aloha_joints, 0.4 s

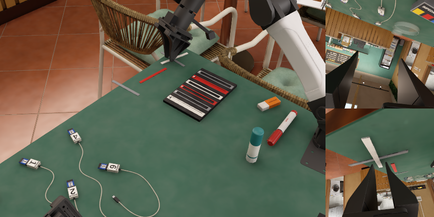R joints -16 52 55 68 50 -83, 553 -366 17, 23 60 -77, -93 37 1, 21. L joints -11 -40 151 7 71 -1, 354 303 129, 89 -16 -43, 11 98 -14, 75. Camera 53 431 701, 40 -60 -69, -83 -55 0
[-0.200, -0.703, 2.635, 0.114, 1.233, -0.015, 1.00, -0.284, 0.912, 0.967, 1.190, 0.879, -1.449, 0.29]

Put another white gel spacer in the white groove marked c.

[-0.200, -0.703, 2.635, 0.114, 1.233, -0.015, 1.00, -0.281, 0.910, 0.984, 1.162, 0.881, -1.437, 0.17]
